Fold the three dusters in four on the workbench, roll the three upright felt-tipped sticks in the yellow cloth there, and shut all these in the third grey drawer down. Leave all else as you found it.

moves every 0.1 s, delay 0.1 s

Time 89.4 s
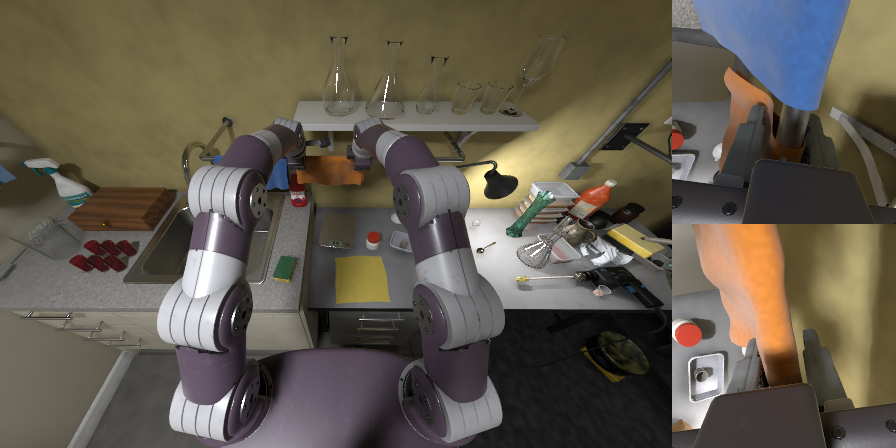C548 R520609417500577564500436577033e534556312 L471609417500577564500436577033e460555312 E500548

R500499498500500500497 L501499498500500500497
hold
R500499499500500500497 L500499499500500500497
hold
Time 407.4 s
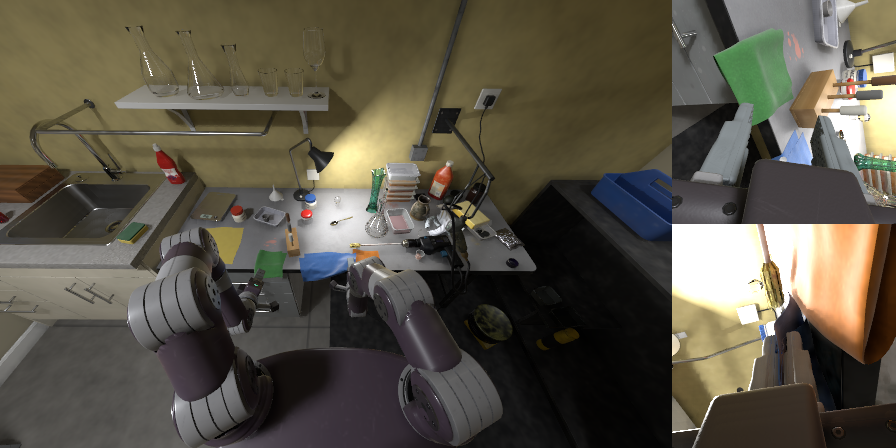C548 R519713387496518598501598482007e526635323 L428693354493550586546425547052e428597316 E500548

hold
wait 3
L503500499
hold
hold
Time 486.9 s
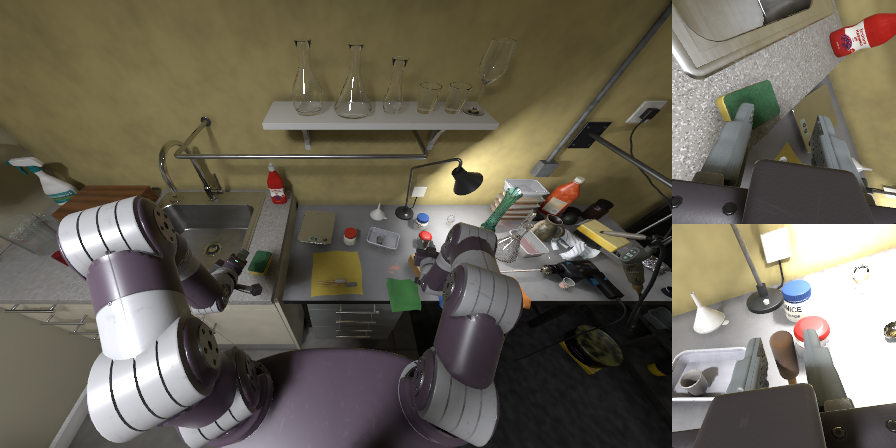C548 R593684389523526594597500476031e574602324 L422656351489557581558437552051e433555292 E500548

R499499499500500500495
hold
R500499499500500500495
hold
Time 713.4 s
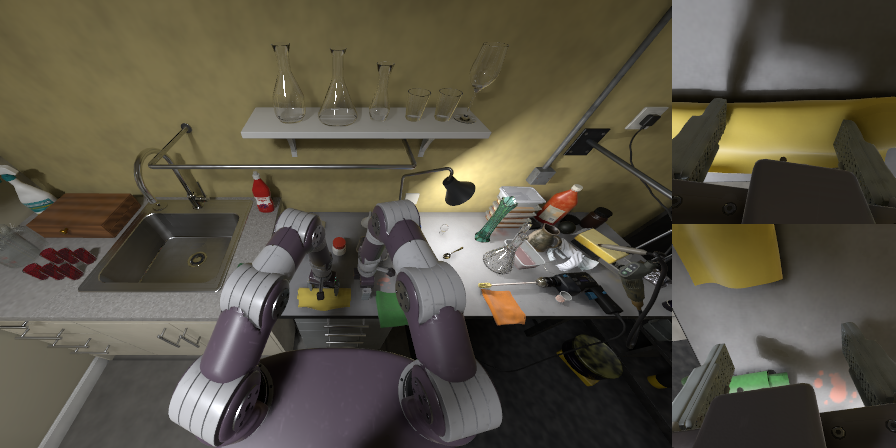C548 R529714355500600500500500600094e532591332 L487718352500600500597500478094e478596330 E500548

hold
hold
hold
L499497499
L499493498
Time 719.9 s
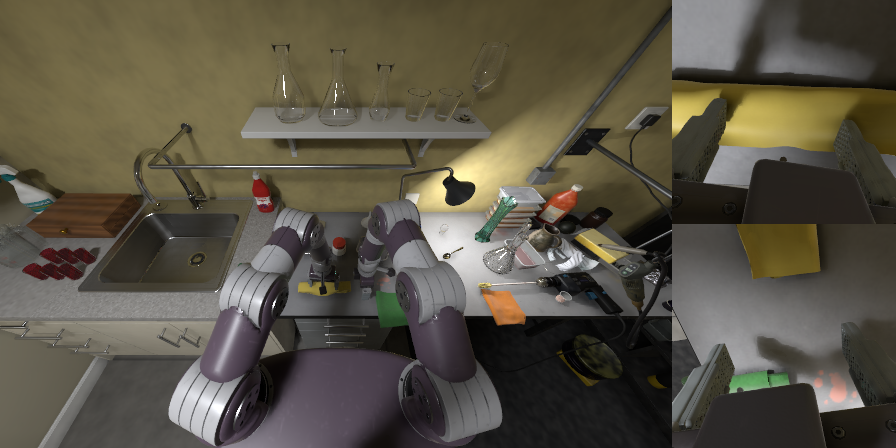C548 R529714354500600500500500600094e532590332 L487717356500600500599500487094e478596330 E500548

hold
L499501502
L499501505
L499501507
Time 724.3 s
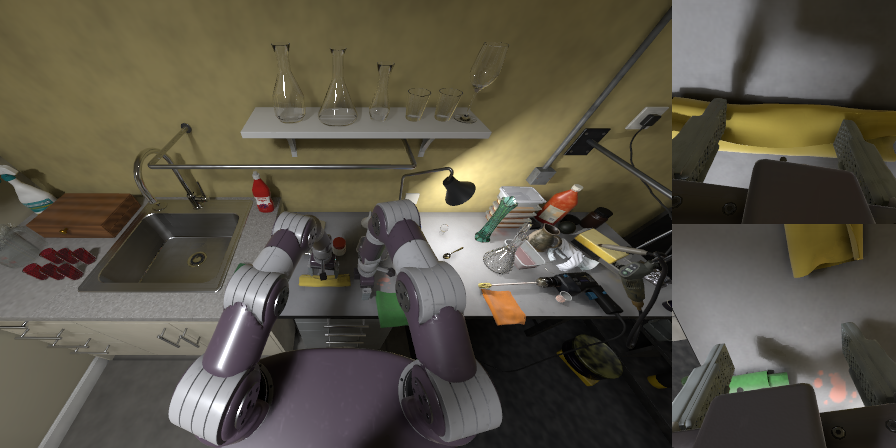C548 R529714354500600500500500600094e532590331 L487717369500600500599500487094e475601332 E500548

L500500489
L500504493
L500507496
L500505498
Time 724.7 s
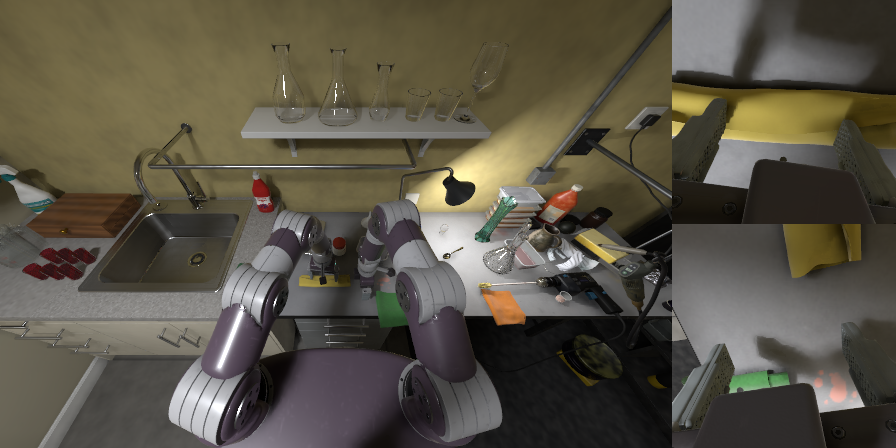C548 R529714354500600500500500600094e532590332 L487717365500600500599500487094e476599332 E500548

L500502500
L500501503
L499501506
L499501507
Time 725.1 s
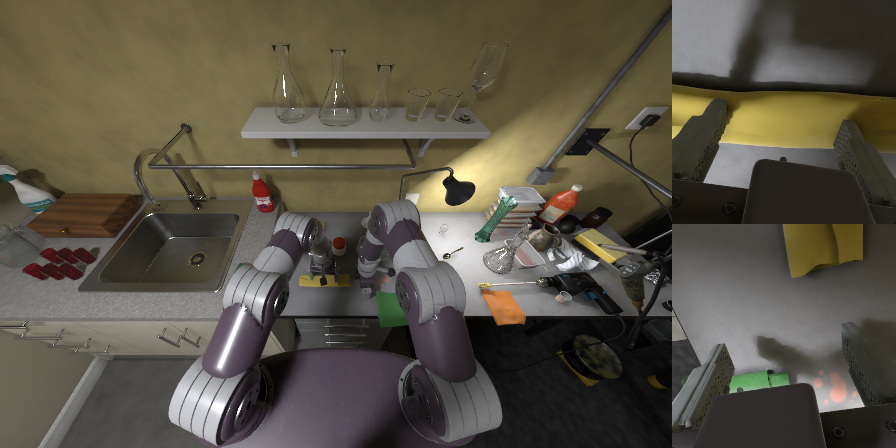C548 R529714355500600500500500600094e532590332 L487719366500600500599500487094e476601332 E500548

L500501508
L500501508
L500501507
L500500507
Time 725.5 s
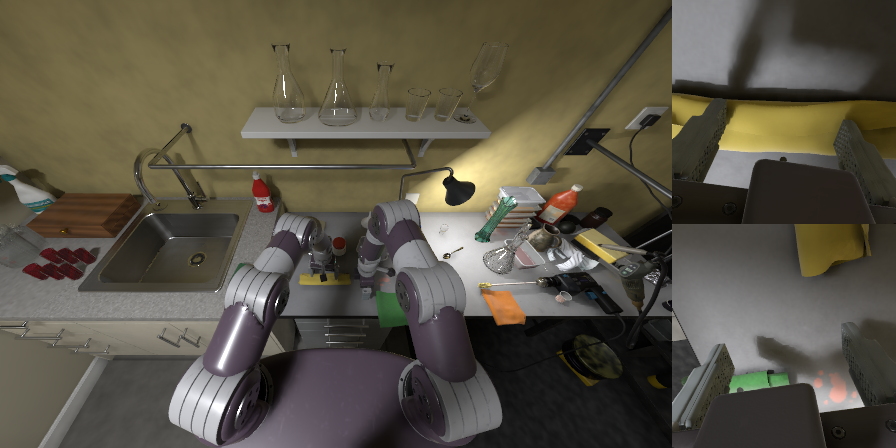C548 R529714354500600500500500600094e532591332 L487719370500600500599500487094e475603333 E500548

L500500507
L500500508
L499500506
L499500503
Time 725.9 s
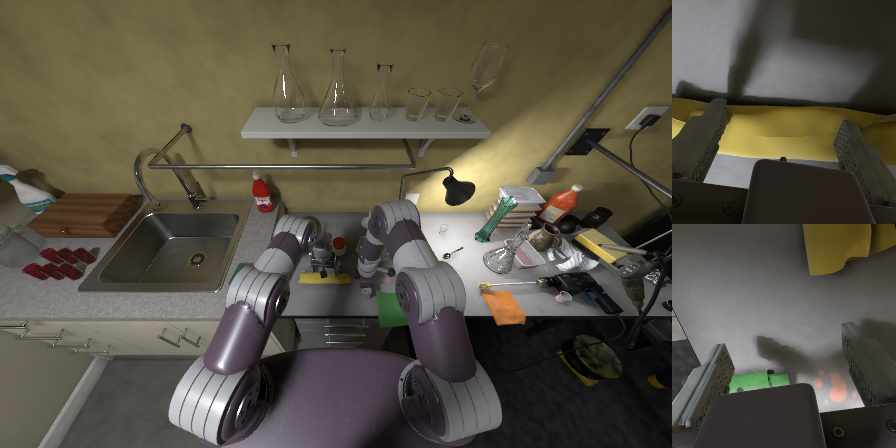C548 R529714354500600500500500600094e532590332 L487719373500600500599500487094e475605334 E500548

L500500501
hold
hold
hold
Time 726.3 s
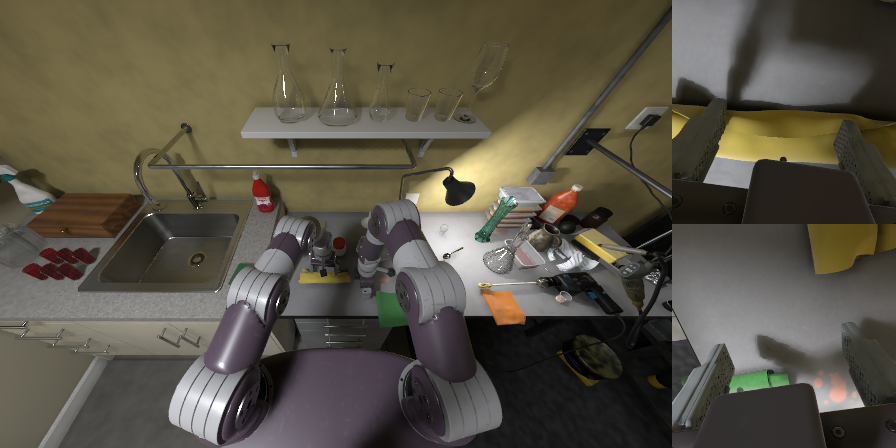C548 R529714354500600500500500600094e532590332 L487719374500600500599500487094e474606334 E500548

hold
L500495499
L500492498
L500493493500501500500
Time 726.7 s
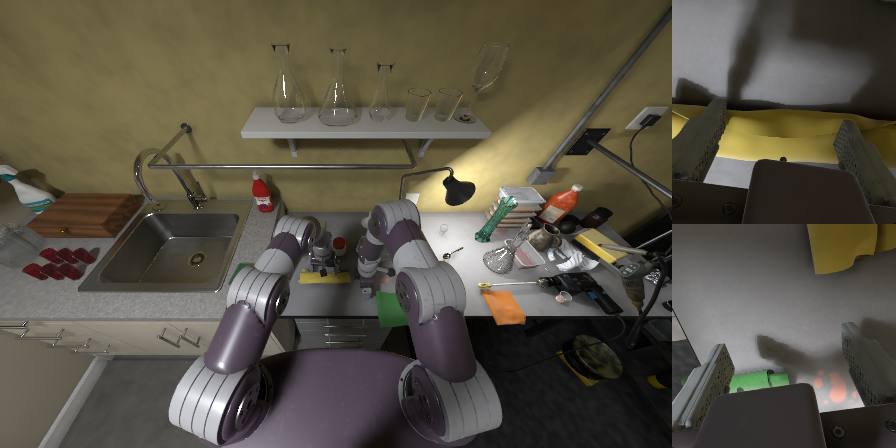C548 R529714354500600500500500600094e532590331 L487718374500600500599500487094e474605334 E500548

L500496486500502500500
L500498482500503500500
L500500481500503500500
L500504488
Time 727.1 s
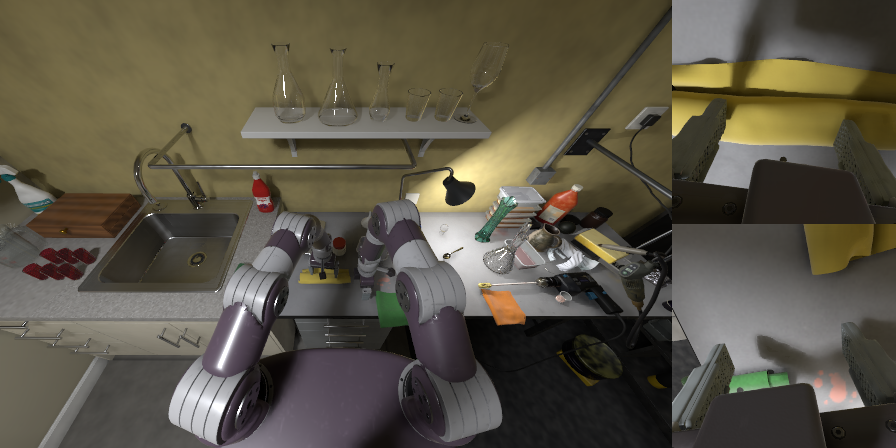C548 R529714354500600500500500600094e532590332 L487716369500600500599500484094e475601332 E500548

L500506495
L500505498
L500502500
L500501503
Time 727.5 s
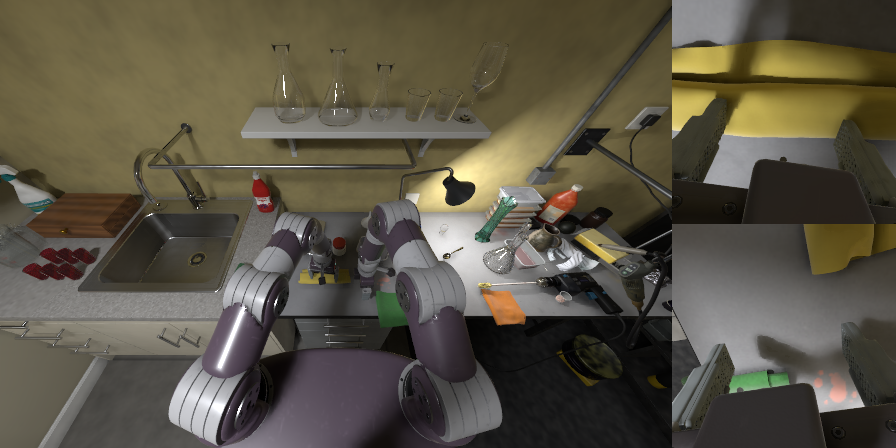C548 R529714354500600500500500600094e532590332 L487719366500600500599500483094e476601332 E500548

L500501506
L499501507
L499501507
L500501508
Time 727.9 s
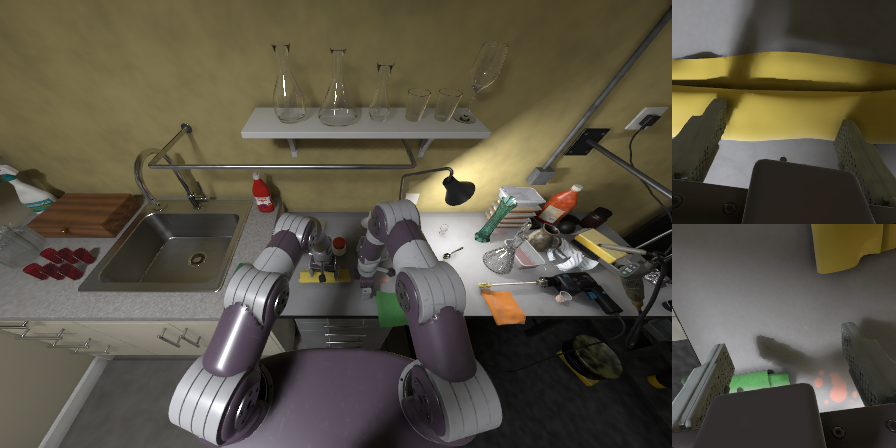C548 R529714355500600500500500600094e532591332 L487719369500600500599500483094e475603333 E500548

L500501507
L499501507
L499501507
L500501507
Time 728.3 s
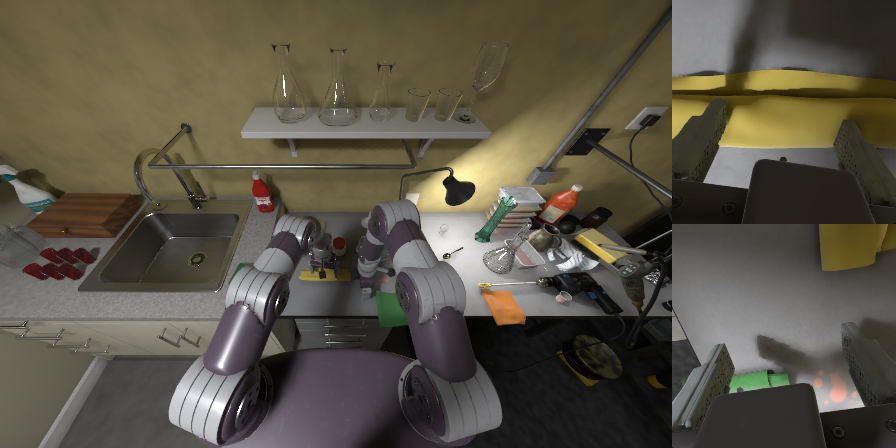C548 R529714355500600500500500600094e532590332 L487719373500600500599500483094e475605334 E500548

L499501507
hold
hold
L500501499
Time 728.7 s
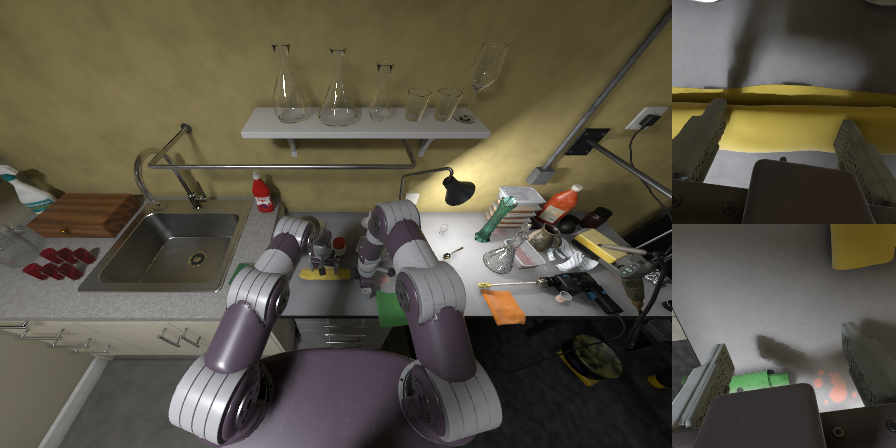C548 R529714354500600500500500600094e532591332 L487718376501600500599499483094e474606334 E500548

hold
hold
hold
hold
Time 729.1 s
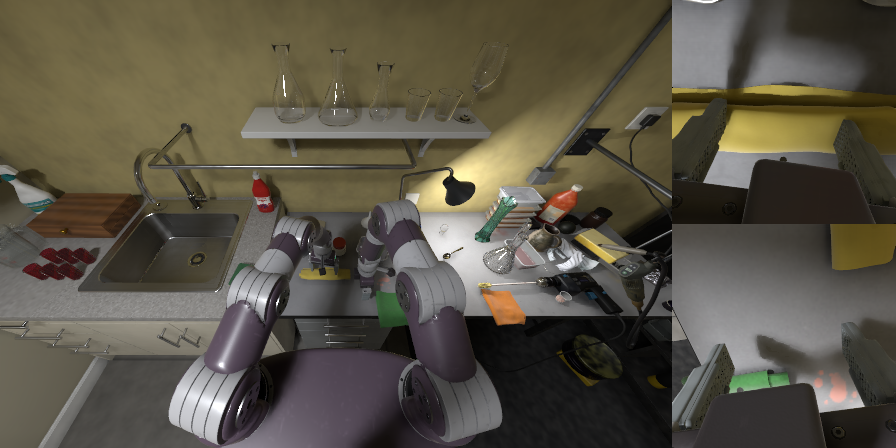C548 R529714354500600500500500600094e532590332 L487718376501600500599499483094e474606334 E500548

hold
hold
hold
hold
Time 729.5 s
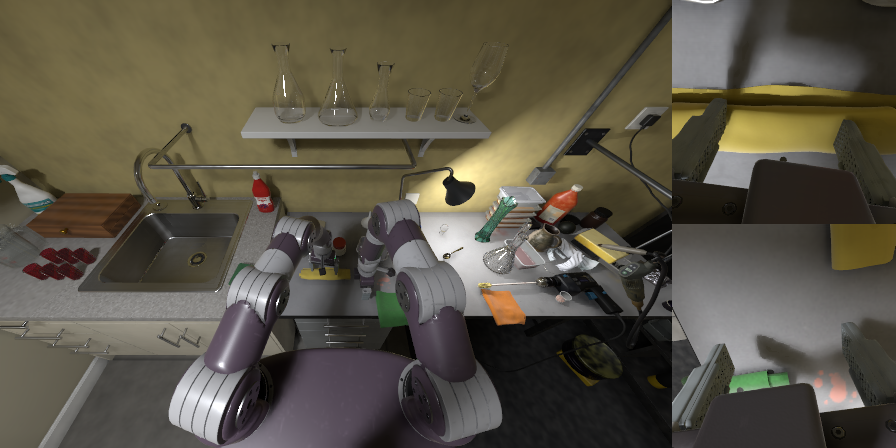C548 R529714354500600500500500600094e532590332 L487718376501600500599499483094e474606334 E500548

hold
hold
hold
hold
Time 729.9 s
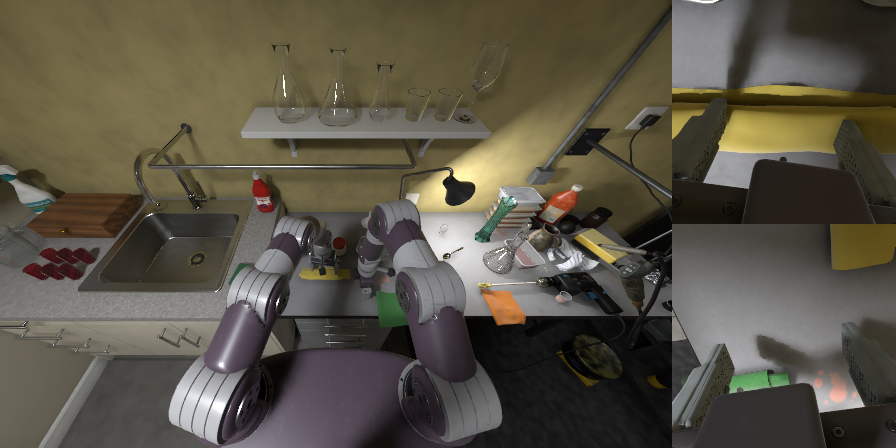C548 R529714354500600500500500600094e532590332 L487718376501600500599499483094e474606334 E500548

hold
hold
hold
hold
hold
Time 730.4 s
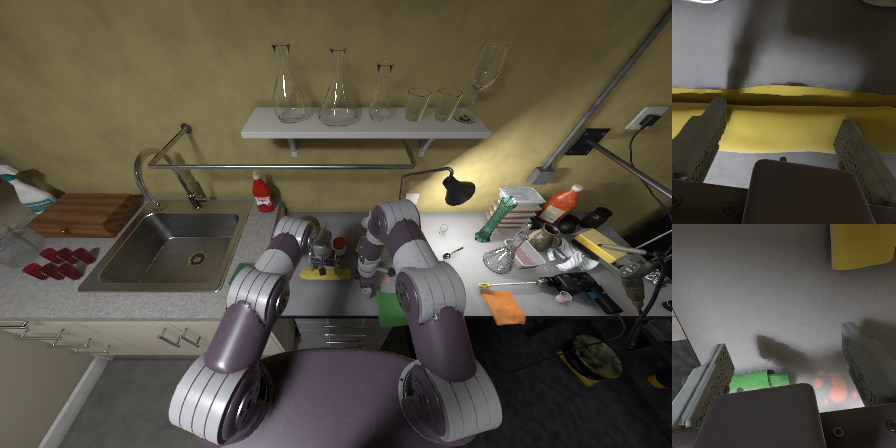C548 R529714354500600500500500600094e532590332 L487718376501600500599499483094e474606334 E500548

hold
hold
hold
L499497499
L499493499
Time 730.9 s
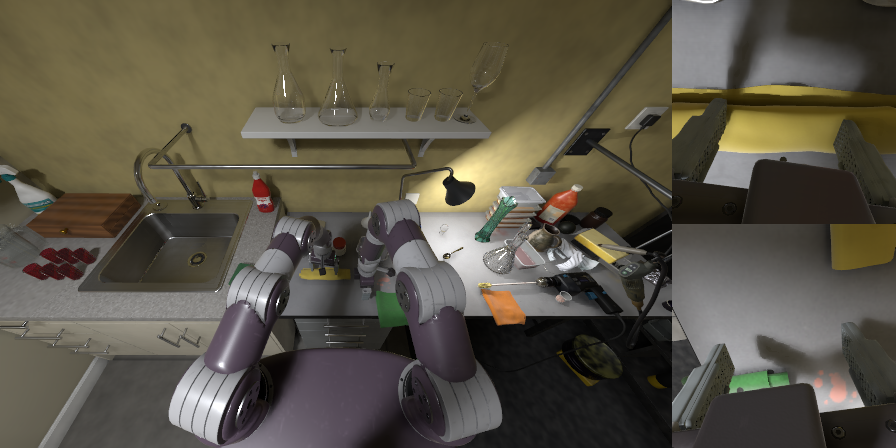C548 R529714354500600500500500600094e532590332 L487718375501600500599499483094e474606334 E500548

L500493496
L500495491
L500498489
L500500489
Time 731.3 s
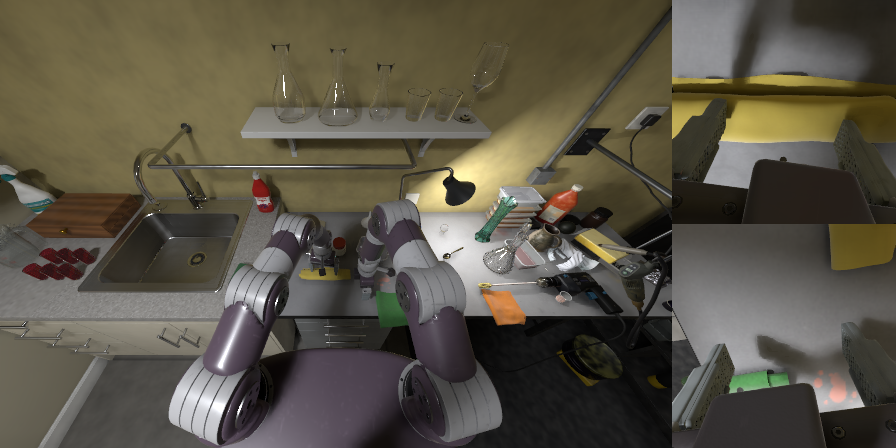C548 R529714354500600500500500600094e532590331 L487716373500600500599500483094e474603333 E500548

L500504492
L500506497
L499505499
L499502500
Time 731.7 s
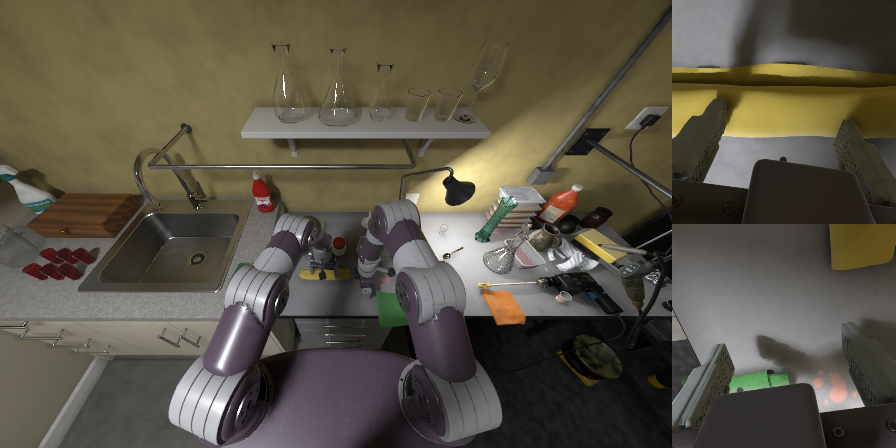C548 R529714354500600500500500600094e532590332 L487718371500600500599500483094e475603333 E500548

L500501502
L500501505
L499501507
L499501507
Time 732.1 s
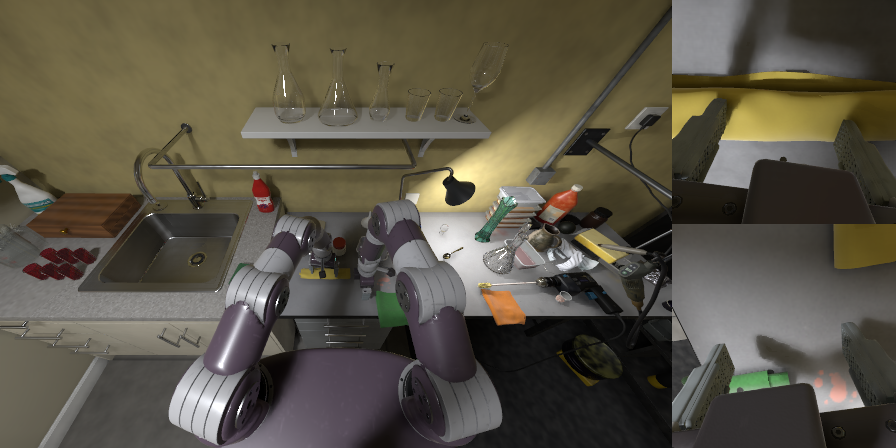C548 R529714354500600500500500600094e532590332 L487719373500600500599500483094e475605334 E500548

L500501507
L500501507
L499501507
L499501507
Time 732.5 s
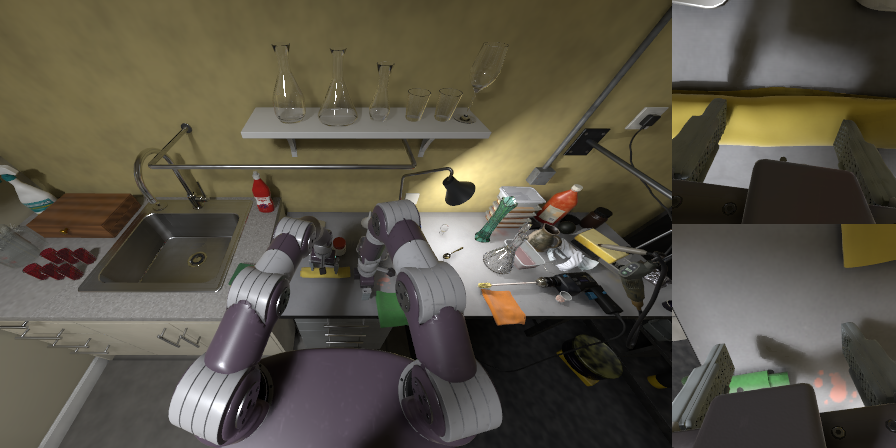C548 R529714355500600500500500600094e532591332 L487718377500600500599500483094e474607334 E500548

L500501507
L500501506
L500497504
L500493500
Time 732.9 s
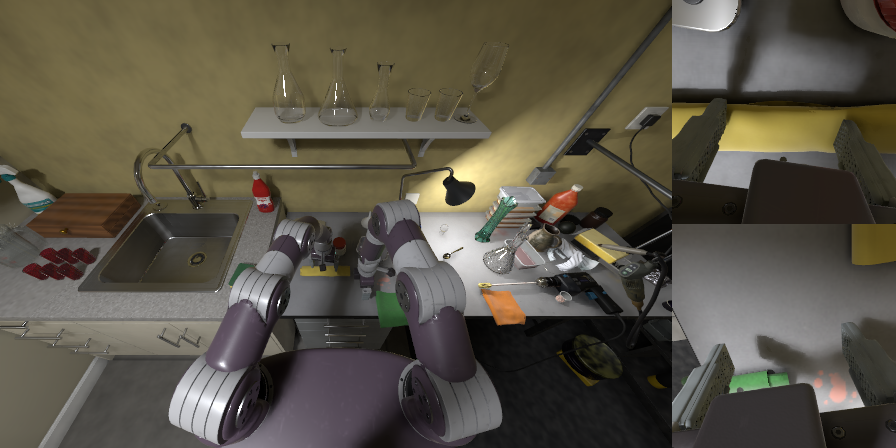C548 R529714354500600500500500600094e532590332 L487718380500600500599500483094e474609334 E500548

L500493495
L500495491
L500498489
L500500489
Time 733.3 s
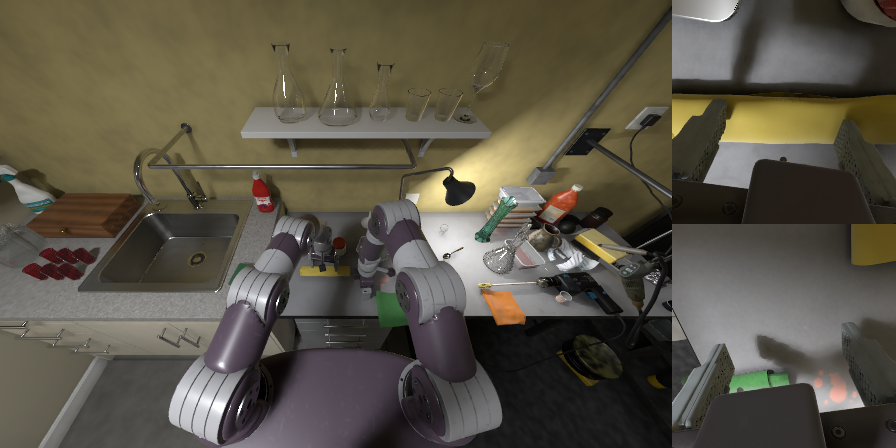C548 R529714354500600500500500600094e532590331 L487716378500600500599500483094e474606334 E500548

L499504492
L500506497
L500505499
L500502501
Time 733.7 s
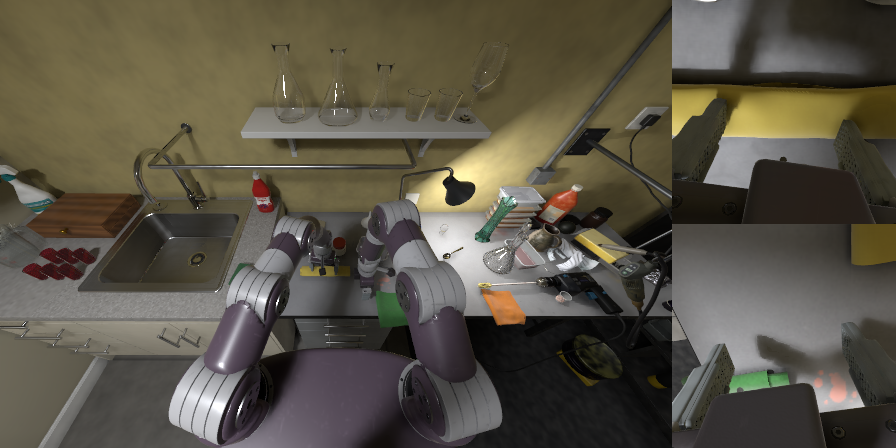C548 R529714354500600500500500600094e532590332 L487718375500600500599500483094e474606334 E500548

L499501503
L499501505
L500501506
L500501507
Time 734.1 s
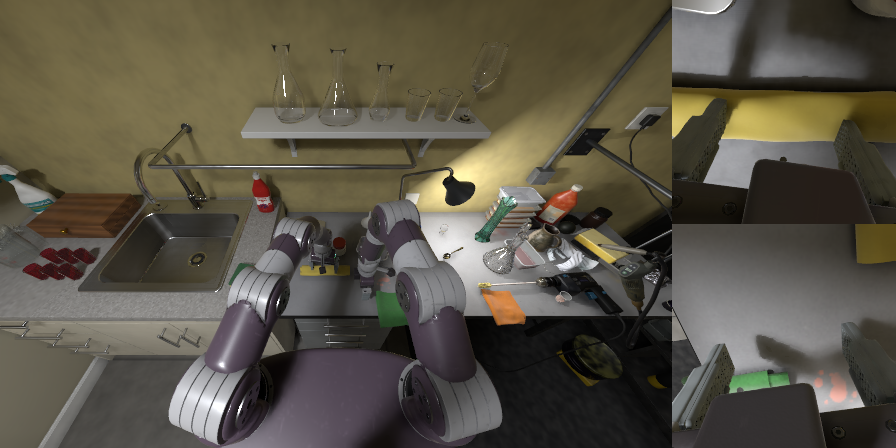C548 R529714355500600500500500600094e532590332 L487718378500600500599500483094e474608334 E500548

L499501507
L499501507
L500502507
L500501507
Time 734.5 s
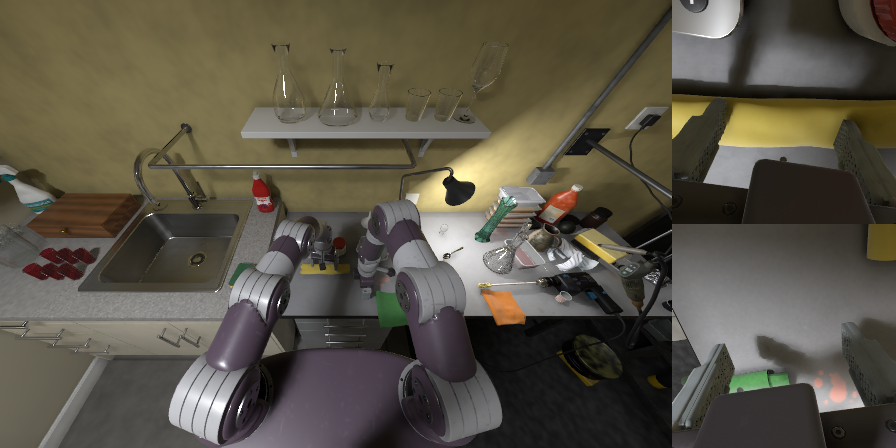C548 R529714354500600500500500600094e532591332 L487718381500600500599500483094e474610335 E500548

L500501507
L500501506
L500501503
hold
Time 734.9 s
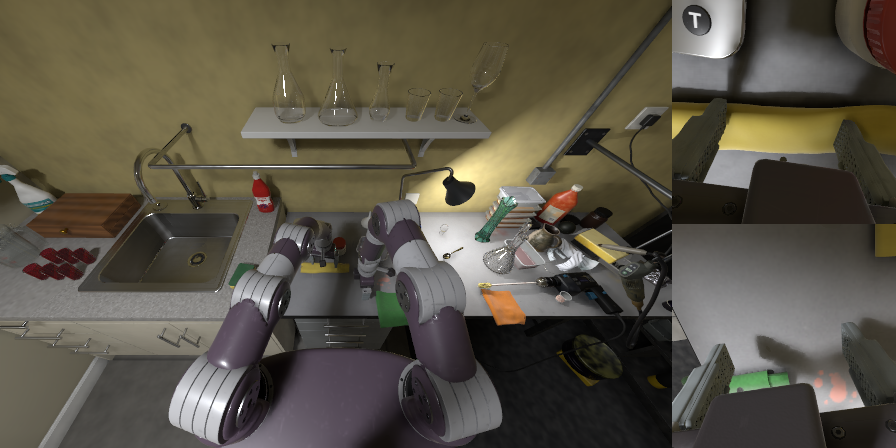C548 R529714354500600500500500600094e532590332 L487719384500600500599500483094e473614335 E500548

hold
L500498499
L500494499
L499492499
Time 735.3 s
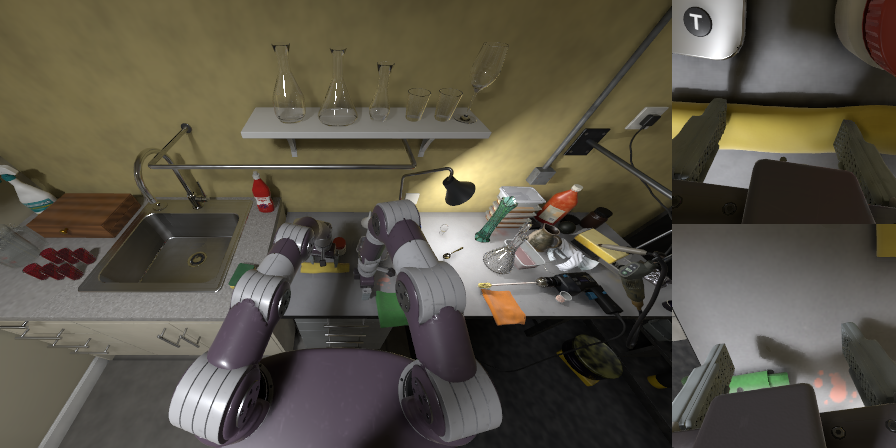C548 R529714354500600500500500600094e532590332 L487718384500600500599500483094e473614335 E500548

R499498500 L498491498500501500500
R496497502 L494488496500505500500
R493496504501500500495 L489485493500509500495
R489495507 L479485489500513500500
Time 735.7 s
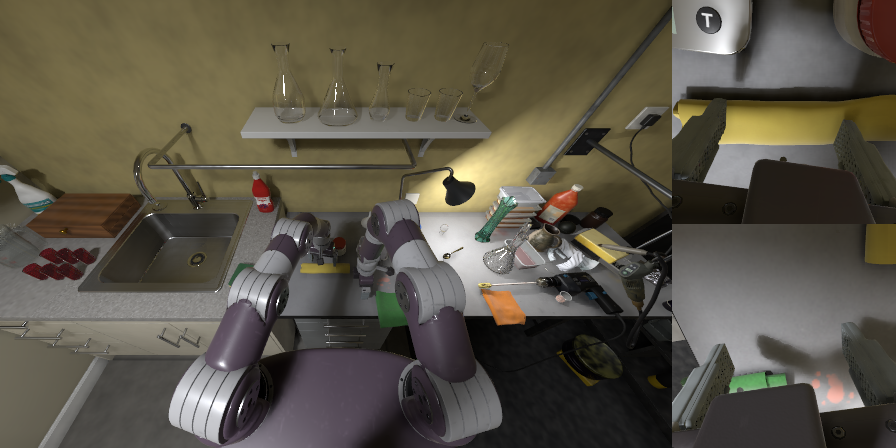C548 R527713355500600500500500600093e531590331 L485714383500600500598500478093e472609335 E500548

R484494511500500500497 L469487485500515500497
R481495513 L464488482500515500500
R480495514500500500497 L463489481499516501496
R479496513 L468489481499517501500
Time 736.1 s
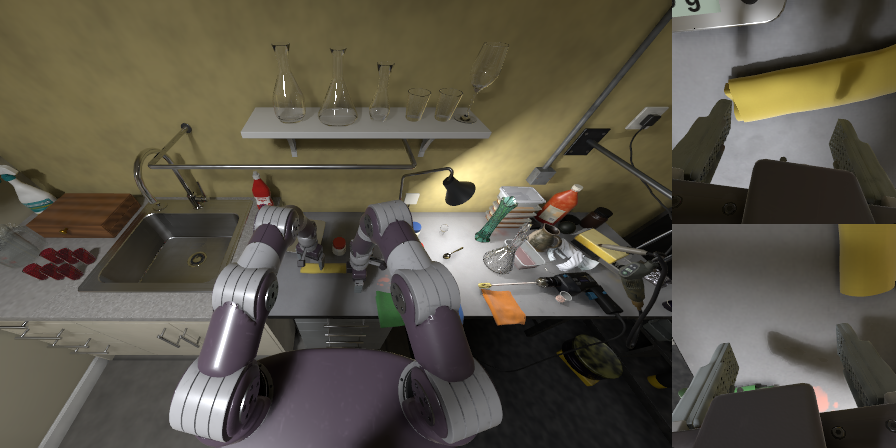C548 R521712361501600500500500600083e528591331 L472708377501600501590499457082e465597334 E500548

R479497513500500500497 L474489482500517501496
R478498513 L477489483500516501500
R478499514501500501497 L478489483499516501496
R477499514 L481490483499517501500
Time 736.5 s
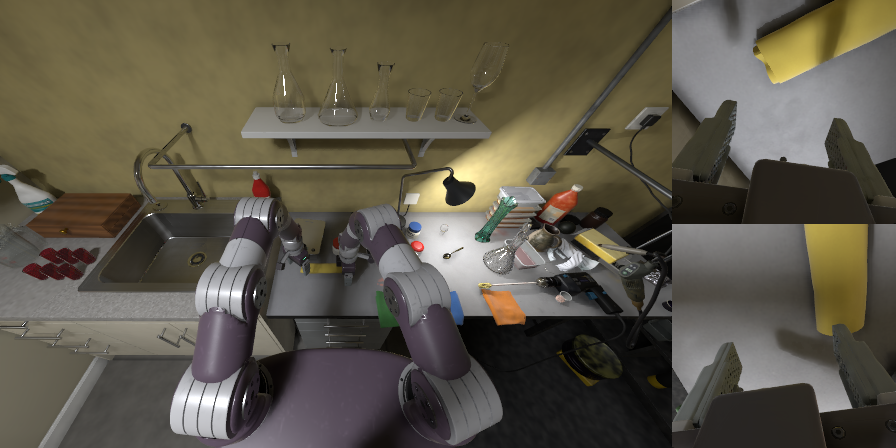C548 R511711367501600500500500600077e522594331 L461704370500600501576500435074e458588332 E500548

R477499514500500500497 L483490484500517500495
R477499513500500500500 L486490485500517500500
R477499512 L489490487499517501496
R477501511 L492489488499517501500
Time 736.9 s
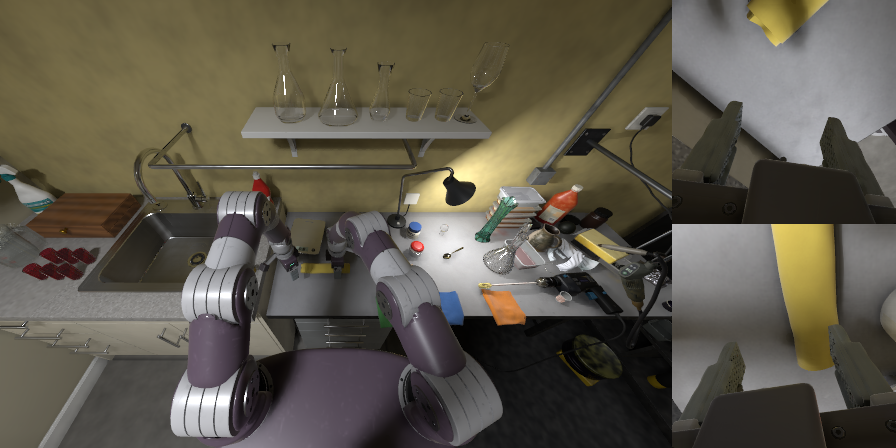C548 R501711374501600500500500600074e517600331 L454700364501600501557500418065e453582330 E500548

R477503512501500501497 L494489488500517500496
R479504510 L496490488500517500500
R482505508 L497490490500517501500
R488505505 L499491493500516501500
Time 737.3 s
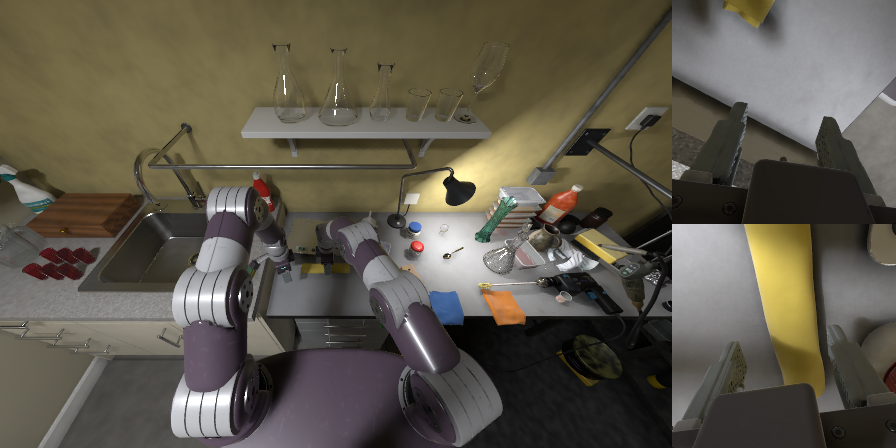C548 R491712379500600500500500600071e513608330 L451695359501600501533500406061e451577327 E500548

R494506502e499509501 L500492495500516500500e500492502
R498506500 L501494496499515500500
R499506500500500500500 L501495497499513500500
R499504500 L501496498500511500500
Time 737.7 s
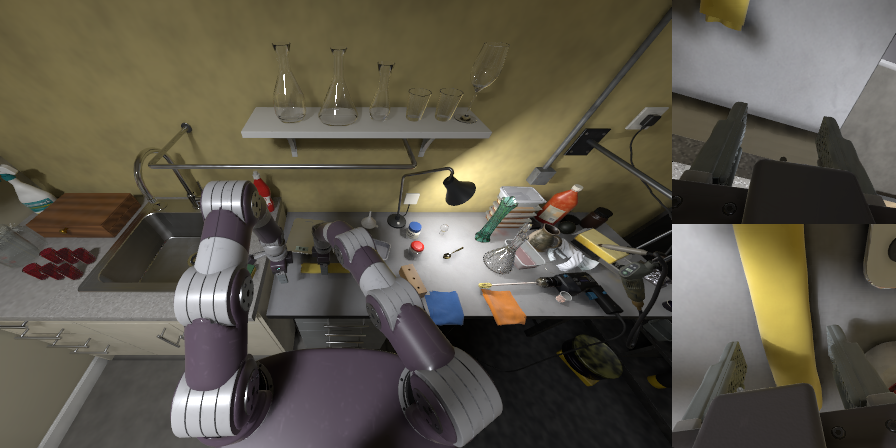C548 R488715380500600500500500600071e511614330 L451693357500600500510500400061e451573326 E500548

R500503499 L501497498500508500500
hold
hold
hold
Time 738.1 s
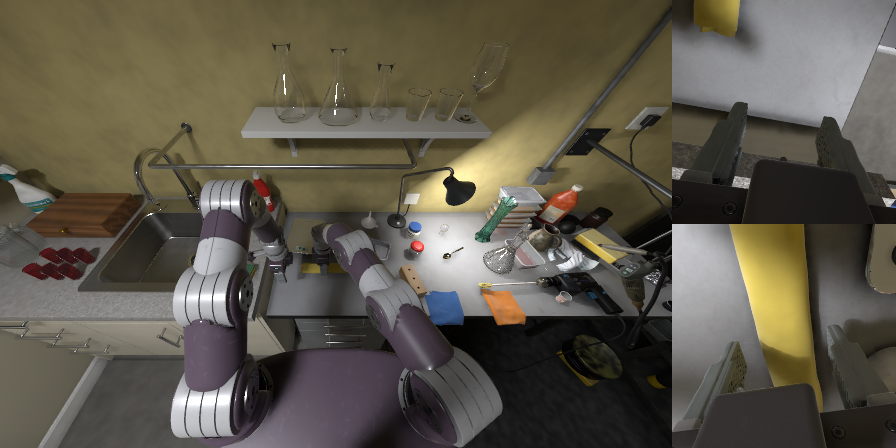C548 R488716380500600500500500600071e511616330 L451692357501600500500500400061e451572326 E500548

L500499499
hold
R500502499
R501506500
R501508500
R501508499500500500497 L501499499
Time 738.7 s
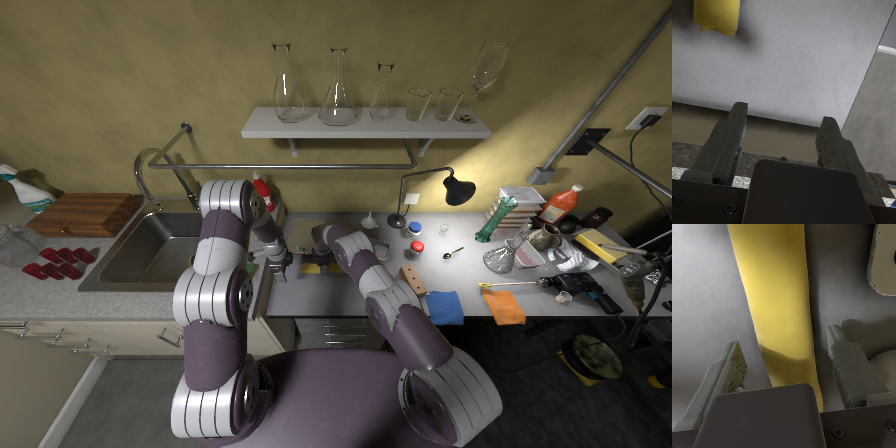C548 R488718381500600500500500600071e511618330 L451692357501600500501500400061e451572326 E500548

R501508499
R501507499500500500495
R501505499
hold
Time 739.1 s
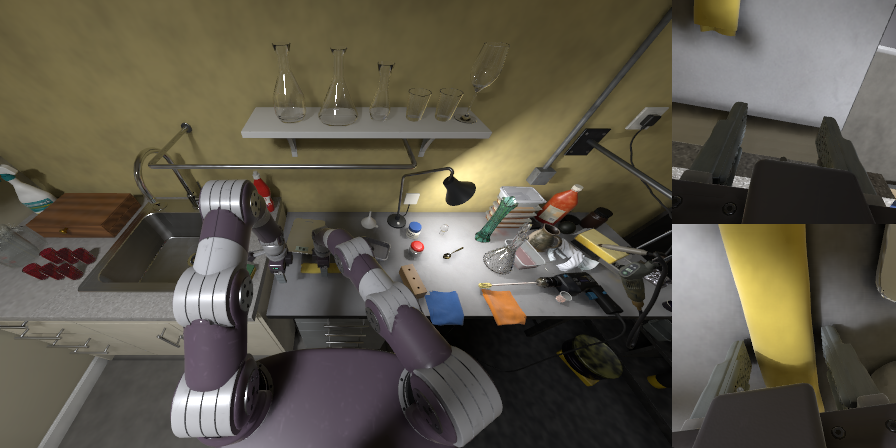C548 R488722381501600500500500600062e511623330 L451692357501600500501500400061e451572326 E500548

R500500499
R500499499501500501491
hold
hold
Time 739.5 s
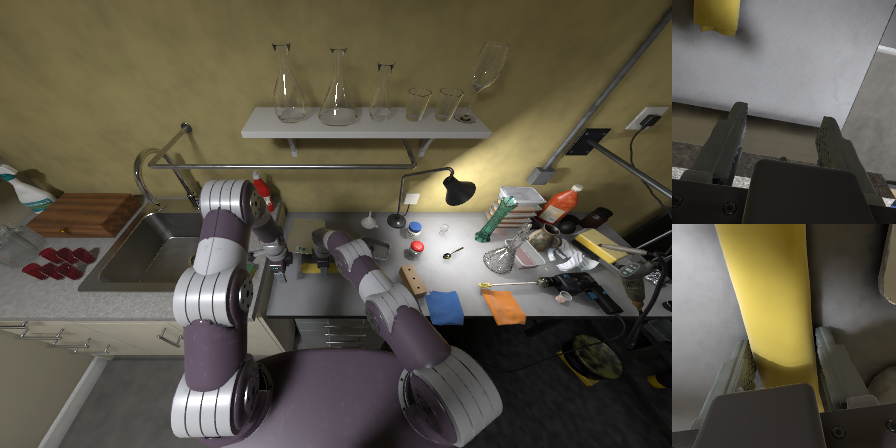C548 R488723381500600500500500600053e511624329 L451692357501600500501500400061e451572326 E500548

hold
R501499498500500500492
hold
hold
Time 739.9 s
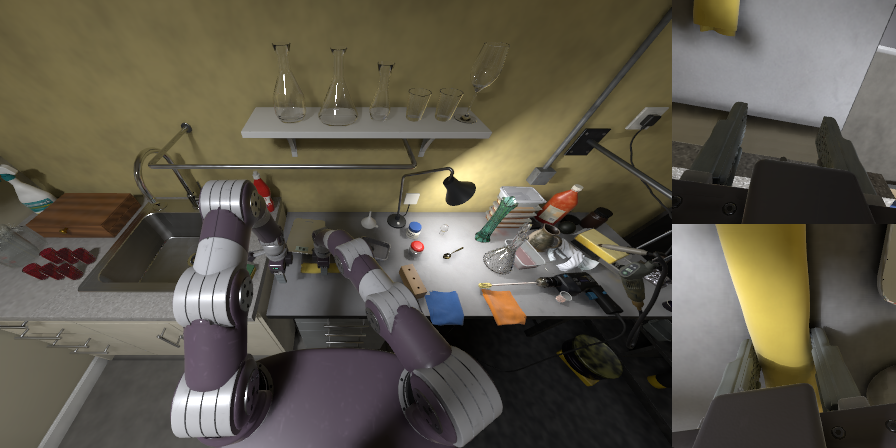C548 R488723381500600500500500600045e511624330 L451692357501600500501500400061e451572326 E500548

R501499499
hold
hold
R501499499500500500497
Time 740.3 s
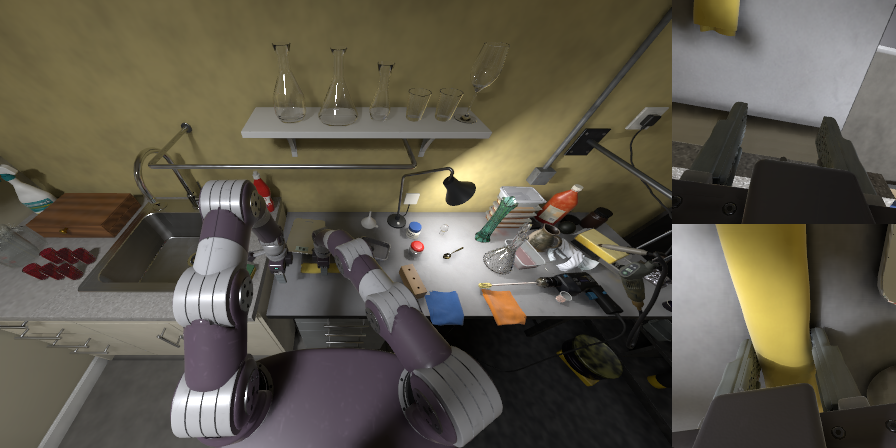C548 R488723381500600500500500600045e512624330 L451692357501600500501500400061e451572326 E500548

hold
R501499499500500500497
hold
R501498499500500500497
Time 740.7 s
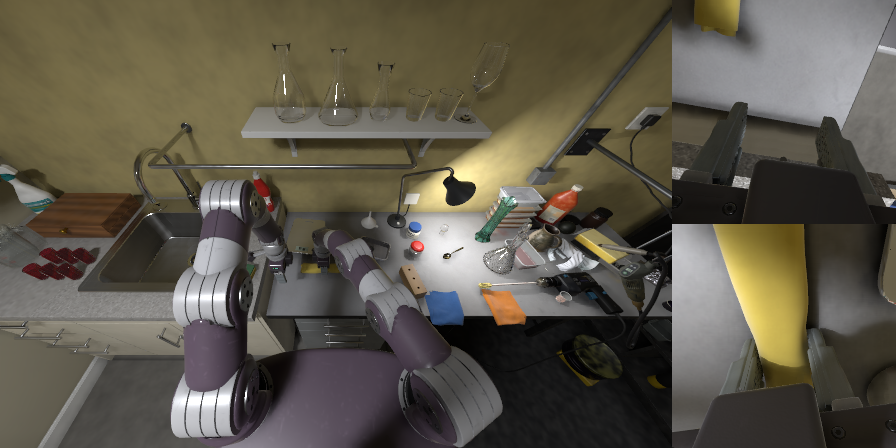C548 R488723381500600500500500600040e512624330 L451692357501600500501500400061e451572326 E500548

hold
R501499499500500500497
hold
R501499498501500500497
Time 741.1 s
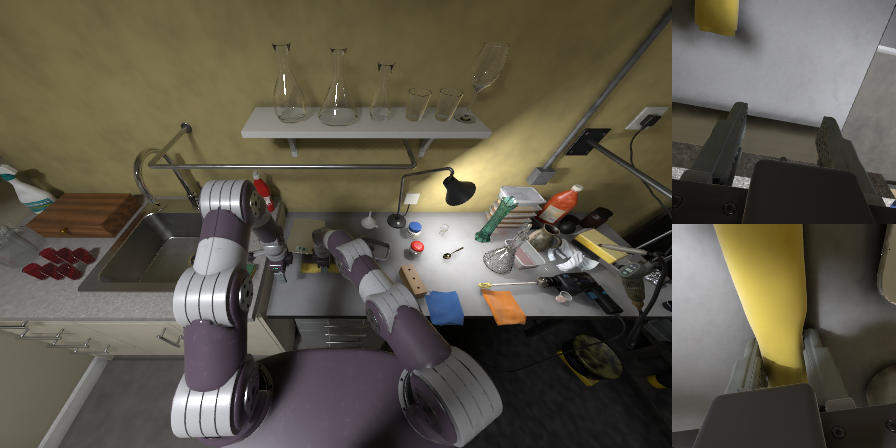C548 R488723381500600500500500600034e512625330 L451692357501600500501500400061e451572326 E500548

hold
R500498499500500500497
hold
R501499498500500500497
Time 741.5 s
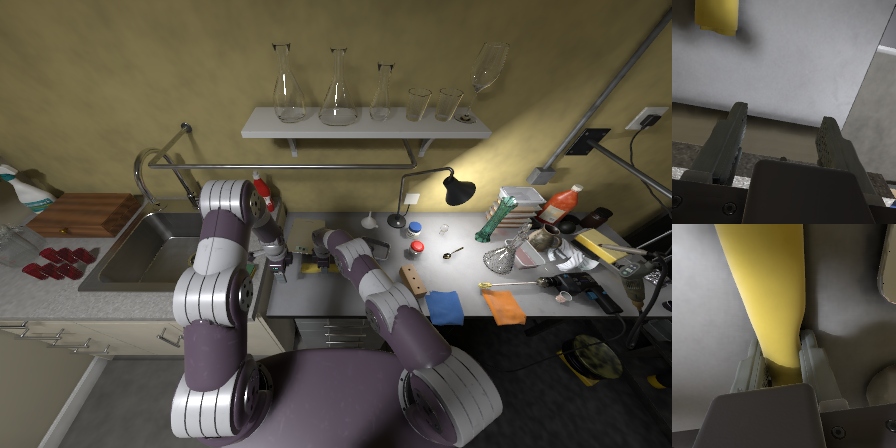C548 R488723381500600500500500600028e511624330 L451692357501600500501500400061e451572326 E500548

hold
R501499499500500500497
hold
R501500499500500500497
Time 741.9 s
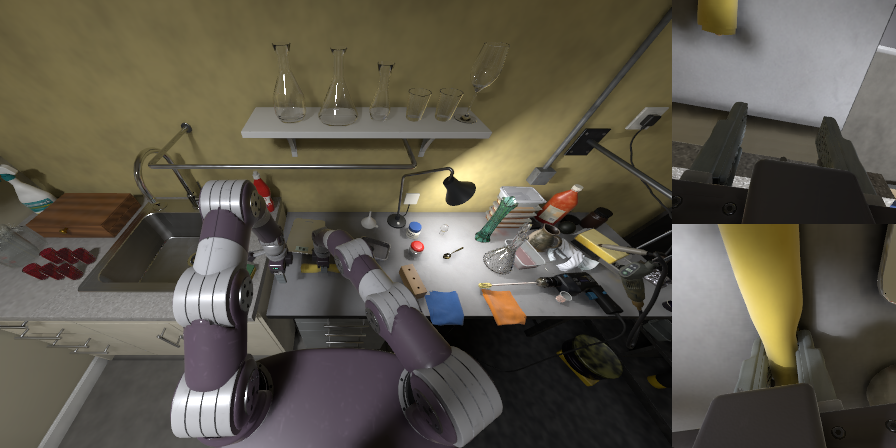C548 R488722381500600500500500600023e511624330 L451692357501600500501500400061e451572326 E500548

hold
hold
hold
hold
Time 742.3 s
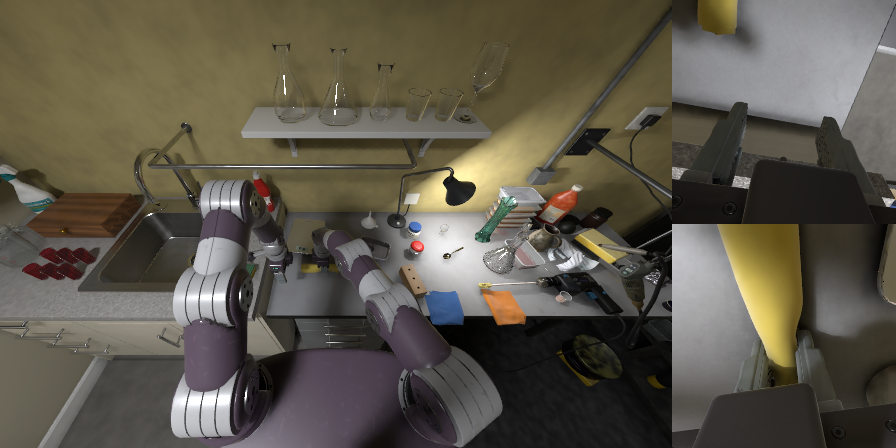C548 R488723381500600500500500600023e511624330 L451692357501600500501500400061e451572326 E500548

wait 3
R501497499
R501495498
R501493498
R501491497
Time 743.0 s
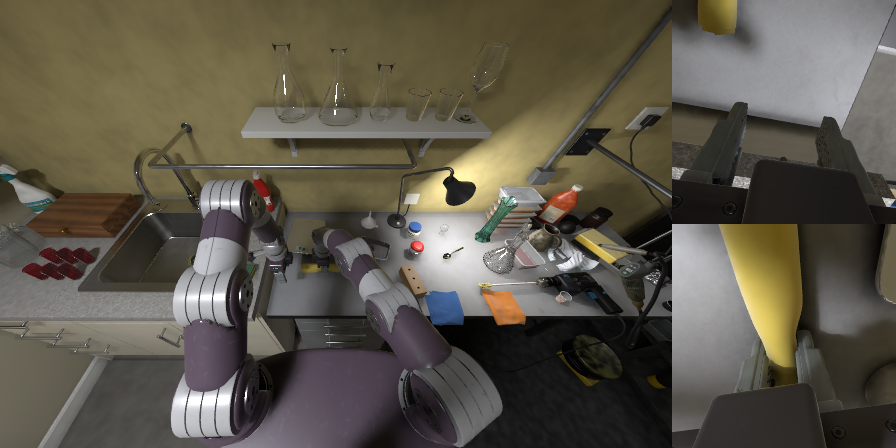C548 R488722381500600500500500600023e511623330 L451692357501600500501500400061e451572326 E500548

R501489497
R501488495500500500497
R501488494
R501489493
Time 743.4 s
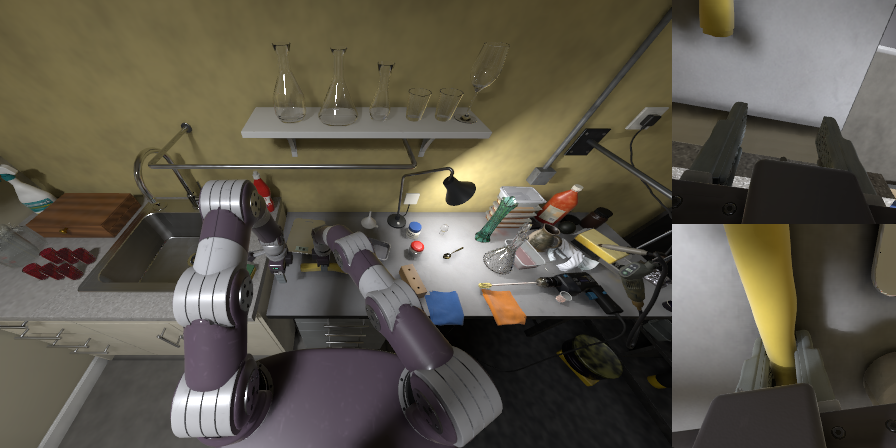C548 R488718380500600500500500600021e511617330 L451692357501600500501500400061e451572326 E500548

R501490492
R501490491
R501491490
R501492490
